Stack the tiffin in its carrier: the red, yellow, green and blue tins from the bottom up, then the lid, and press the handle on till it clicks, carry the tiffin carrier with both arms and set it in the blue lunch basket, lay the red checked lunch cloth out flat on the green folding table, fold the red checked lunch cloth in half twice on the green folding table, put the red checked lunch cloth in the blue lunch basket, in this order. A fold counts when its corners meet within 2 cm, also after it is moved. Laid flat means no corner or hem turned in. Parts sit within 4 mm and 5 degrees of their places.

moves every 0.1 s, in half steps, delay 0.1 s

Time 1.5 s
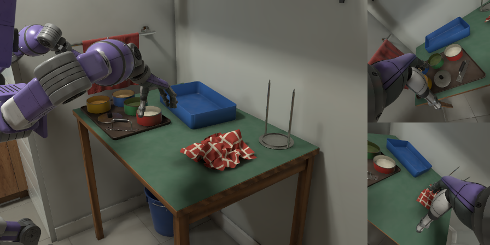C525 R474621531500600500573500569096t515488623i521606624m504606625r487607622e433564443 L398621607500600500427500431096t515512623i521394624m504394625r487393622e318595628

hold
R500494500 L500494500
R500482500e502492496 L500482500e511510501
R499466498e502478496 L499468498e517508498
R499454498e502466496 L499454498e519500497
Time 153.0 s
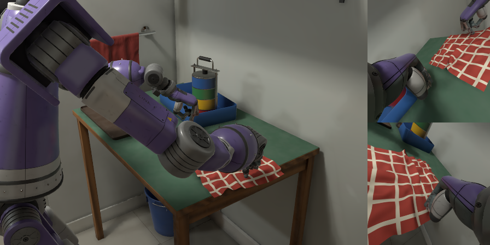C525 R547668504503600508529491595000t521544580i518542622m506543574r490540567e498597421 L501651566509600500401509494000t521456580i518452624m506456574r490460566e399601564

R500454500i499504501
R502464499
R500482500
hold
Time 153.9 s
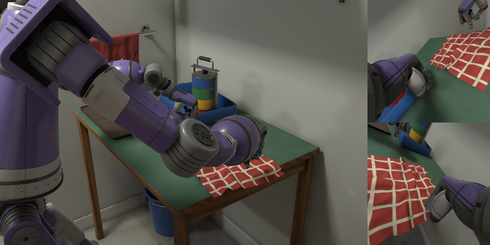C525 R547660503502600508529492595000t521544580i518545624m506543574r490540567e498595415 L501651566508600500401508494000t521456580i518452624m506456574r490460566e398601561

B459474499
B452469499
B451468500
B454470500
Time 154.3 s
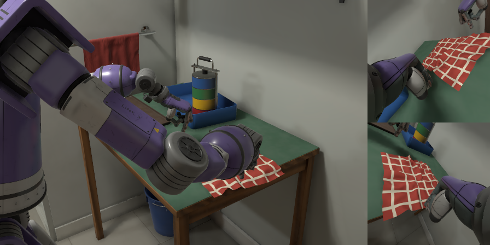C525 R539660486503600508529491595000t521544580i518545624m506543574r490540567e492595401 L494651549509600500401509495000t521456580i518452624m506456574r490460566e392601547

B462476499
B472482499
B486491500
hold
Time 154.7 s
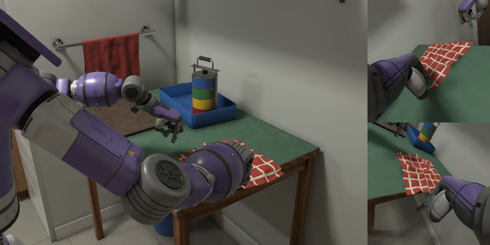C525 R531660467503600509529491595000t521544580i518545623m506543574r490540567e483595381 L486650530509600500401509495000t521456580i518452624m506456574r490460566e383601528

hold
hold
hold
hold
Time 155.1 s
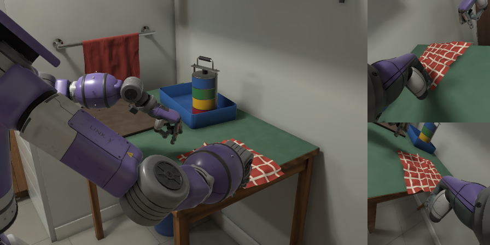C525 R531660468503600508529491595000t521544580i518545623m506543574r490540567e484595382 L486651531508600500401508495000t521456580i518452624m506456574r490460566e383601529

hold
hold
hold
hold
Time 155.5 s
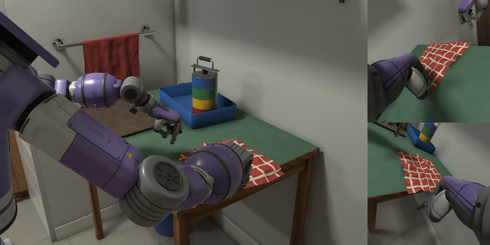C525 R531660468503600508529491595000t521544580i518545623m506543574r490540567e484595382 L486651531509600500401509495000t521456580i518452624m506456574r490460566e383601528

R493500519500504500500 L512508508
R485500543500508500500 L529518517
R474500573500514500500 L551532530
R469500592500520500500 L564542537
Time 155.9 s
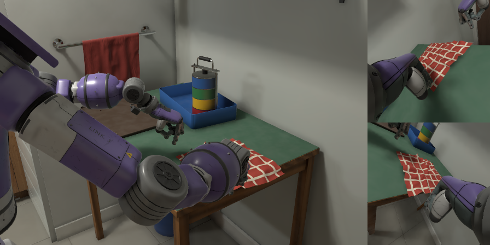C525 R529660473503600508533491594000t521544580i518545623m506543574r490540567e483596387 L490653533509600500401508495000t521456580i518452624m506456574r490460566e390601527

R466508594500520500500 L559550533
R471518582500518500500 L542550524502500499500
R483528547 L519544513
R492534518 L507536505
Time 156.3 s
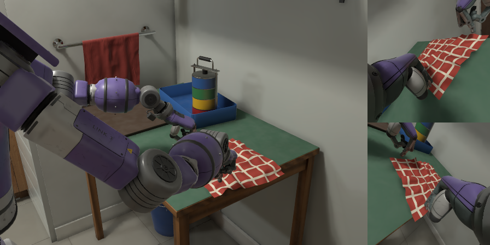C525 R523662491503600508545492589000t521544580i518545623m506543574r490540567e479601401 L500663539508600500400508495000t521456580i518452624m506456574r490460566e403599522

R500536500 L501530502
R500528500 L502524499
R500516500 L500514500
R497506497 L496506498
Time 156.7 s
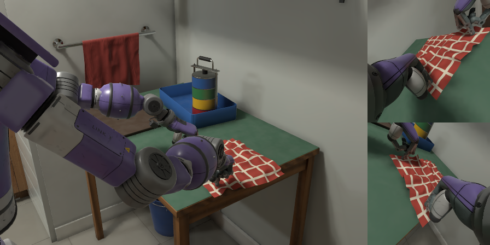C525 R522669491504600508545491589000t521544580i518545623m506543574r490540567e477602403 L500669539509600500401509495000t521456580i518452624m506456574r490460566e405599520

R488502489 L482504489i499496501
R477502480i500502501 L469504480i499497501
R470502475i500501501 L461504473i500502500
R469502477i500503501 L459504472i501506498
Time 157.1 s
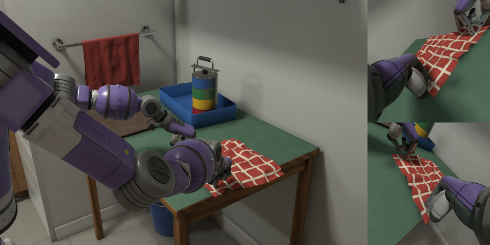C525 R520669490504600508545491589000t521544580i518546624m506543574r490540567e477603400 L498668538509600501401509495000t521456580i516447626m506456574r490460566e400601521

R468504475i500501500 L459506472i502511497
R468504475 L459504472i501508497
R468504475i500499500 L459504472
R468504475 L461504473i501505498
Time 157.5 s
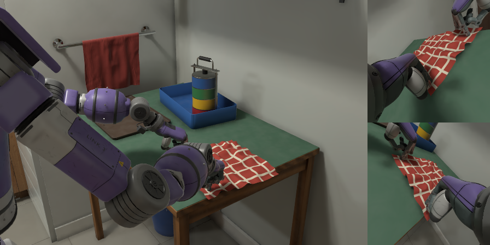C525 R513668485504600508545491589000t521544580i517551625m506543574r490540567e474606391 L489669531509600501401509495000t521456580i517453624m506456574r490460566e388606522

R468506472 L459502475i500501500
R468506475 L459502472i499500500
R468504475i500495499 L459502472i500502499
R468504475i500494498 L461502473
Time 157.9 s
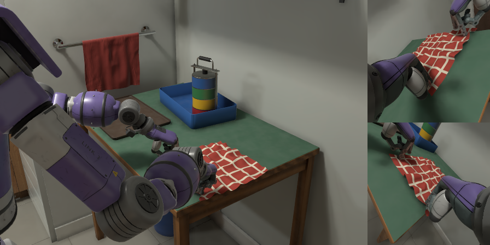C525 R507668480504600509545491589000t521544580i516553626m506543574r490540567e471608384 L481669526509600501401509495000t521456580i517453624m506456574r490460566e379608521

R469504474i501493498 L462502475
R468504475i501495498e489502470 L463500474i500501499
R469504477e489500470 L463500474i500502499
R470504475 L463500474i500501500
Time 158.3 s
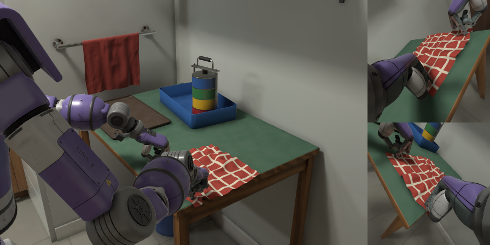C525 R501669475504600508545491589000t521544580i517546624m506543574r490540567e468608378 L473669520509600500401509495000t521456580i518456623m506456574r490460566e371610520

R468504475 L462502475i500499500
R466504474i500499500 L462500475
R468504475 L462500472i500498501e465498499
R472504477 L466500477
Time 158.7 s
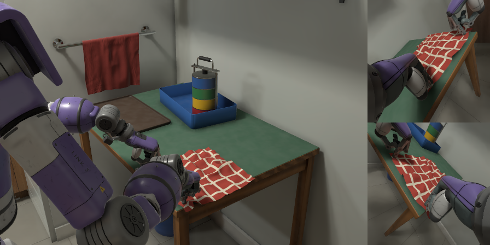C525 R495669471504600508545491589000t521544580i517547624m506543574r490540567e466609373 L466669515509600500401509495000t521456580i518456623m506456574r490460566e365610519

R481504485 L478502484
Li499497501
hold
hold
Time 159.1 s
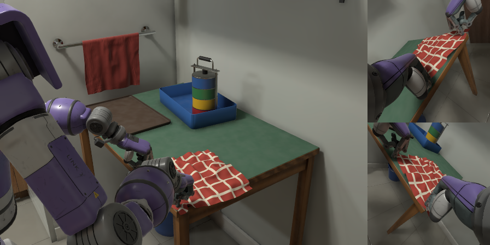C525 R492669468504600508545491589000t521544580i517547624m506543574r490540567e464609370 L462669512509600500401509495000t521456580i517453624m506456574r490460566e360610519

hold
R499492498 L501484502
R501480502 L505468506i499498501
R513470512i500501500 L528464520i500499500
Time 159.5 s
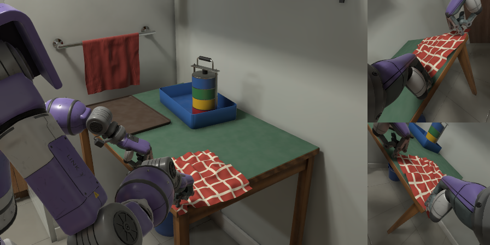C525 R491668467504600508545491589000t521544580i517546624m506543574r490540567e464609370 L462667512509600500401509495000t521456580i517452625m506456574r490460566e360609520

R525472523 L550478533i500501500
R527490524 L553496533i500499500
R521508521 L544510528
R511518512 L527518519i500499500
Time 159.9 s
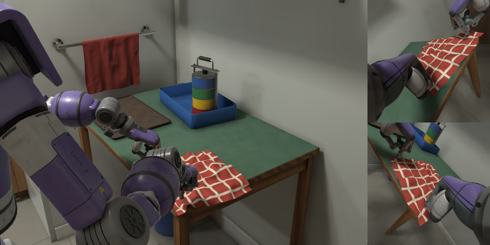C525 R496664471504600508545492589000t521544580i518545624m506543574r490540567e467608374 L471663518509600500401509495000t521456580i517453624m506456574r490460566e369608522

R505520506 L515520511
R503520503 L507522505
R501518502 L504524502
R502512499 L501516502
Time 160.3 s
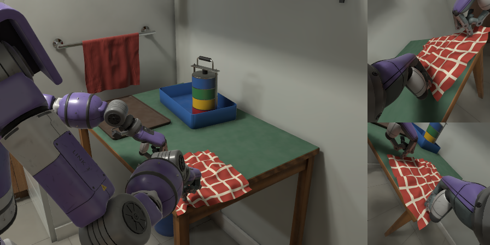C525 R497668473504600508545491589000t521544580i518545624m506543574r490540567e467609376 L474667520509600500401509495000t521456580i517452624m506456574r490460566e372609521

L497506500
R496500495 L489504494i499496501
R491500492 L481504487i499497501
R488502489 L475504484i499497501
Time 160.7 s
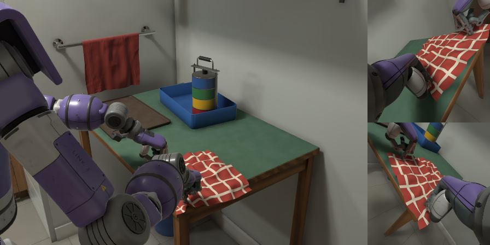C525 R497669473504600508545491589000t521544580i518545624m506543574r490540567e467609376 L473668520509600500401509495000t521456580i517450625m506456574r490460566e372609521

R488500489i499503501 L473504481i501505499
R488500489i499502501 L474506483i501508498
R488502489i499503501 L474506483i502511497
R488502489 L473504484i501507498
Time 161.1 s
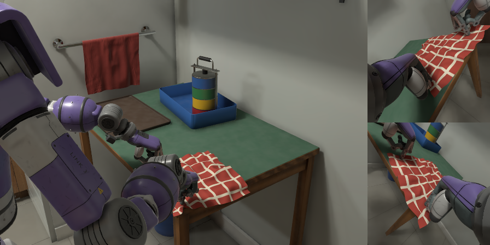C525 R494669470504600508545491589000t521544580i517548625m506543574r490540567e465609373 L469668517509600501401509495000t521456580i517448626m506456574r490460566e366610520

R488504489 L473504484i501506498
R488504489 L474504486
R488504489 L475504484
R491504492 L482502489
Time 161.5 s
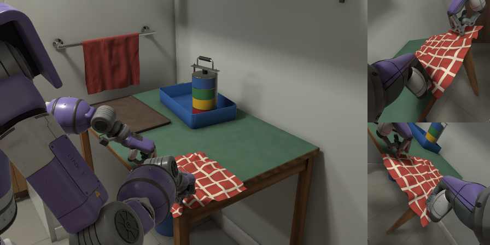C525 R492668468504600508545491589000t521544580i516552626m506543574r490540567e464609371 L464669514509600501401509495000t521456580i517453624m506456574r490460566e361610519

R493502495
R497492497i501495499 L497492500
R499480498i501495498 L498478501
R501460502 L500460500i500499500
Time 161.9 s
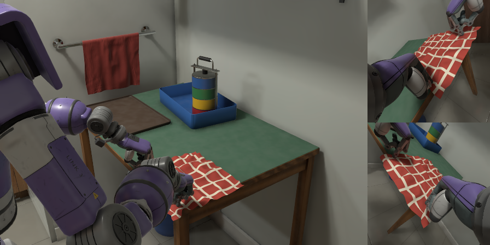C525 R491668467504600508545491589000t521544580i517549625m506543574r490540567e464609369 L462668513509600500401509495000t521456580i518455624m506456574r490460566e360610519

R501452502i500501500 L500452500i500498501
R503466500i500502501 L500466500
R500488500i500502501
L500500500i499498501
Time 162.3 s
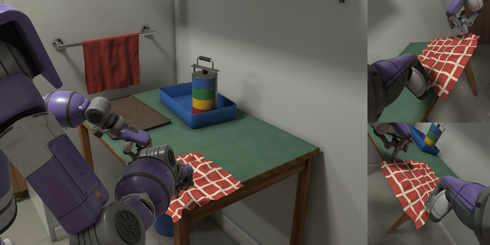C525 R491660468504600508545491589000t521544580i518546624m506543574r490540567e466607369 L462660513509600500401509495000t521456580i518454624m506456574r490460566e360608521

hold
hold
Lt500500508i499491502
Lt498508529i497473504
